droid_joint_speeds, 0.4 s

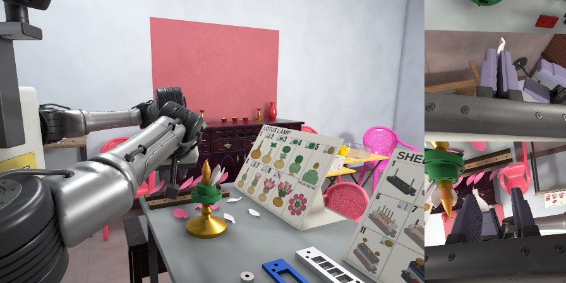R joints 83 28 -75 102 112 -66 -37, 471 29 995, -21 67 -71, -96 -29 1, 38. L joints 90 49 -76 119 93 -79 -81, 473 143 1003, 19 -35 -92, 42 -81 40, 4. Torso joints 224. Base. Camera 580 -598 1178, -2 98 -17, 100 2 0

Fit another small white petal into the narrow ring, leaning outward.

[0.18, 0.33, 0.03, 0.28, -0.07, -0.25, 0.15, 0.59, 0.12, -0.05, -0.20, -0.10, -0.43, -0.38, 0.58, 1.00, -0.001, 0.000, 0.000, 0.000]
